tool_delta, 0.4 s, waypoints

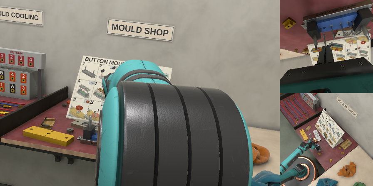R -26 335 899, 9 71 70, -99 0 12, 3. Base. Camera 444, 3 24 97, 99 -11 0

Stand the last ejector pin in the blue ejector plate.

R517506510502500502497
